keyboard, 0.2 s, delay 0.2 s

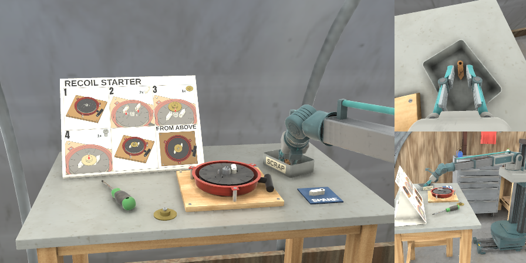R 288 452 1196, 3 72 69, 100 -1 -4, 27. Camera 1341, 0 29 96, 100 -1 0

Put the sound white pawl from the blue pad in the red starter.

> d1 r32 s12 i1 e4
